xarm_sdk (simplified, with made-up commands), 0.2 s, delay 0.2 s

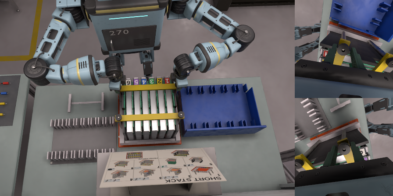R 319 -87 1027, 0 0 -100, -98 21 0, 39. L 340 215 1030, 0 0 -100, 100 2 0, 39. Base. Camera 821 -8 2119, -36 5 -93, 12 99 1
right.set_servo_cartesian([318.8, -87.3, 1027.1, -179.9, 0.0, -102.3])
right.set_gripper_position(299)
left.set_servo_cartesian([340.5, 214.5, 1029.6, -180.0, -0.2, 90.9])
left.set_gripper_position(302)
base.move(0.0, 0.0, 0.0)

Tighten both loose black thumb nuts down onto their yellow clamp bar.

right.set_servo_cartesian([318.5, -87.2, 1027.2, -179.9, 0.0, -102.8])
right.set_gripper_position(183)
left.set_servo_cartesian([340.2, 214.7, 1029.5, -180.0, -0.2, 90.5])
left.set_gripper_position(179)
base.move(0.0, 0.1, 0.0)
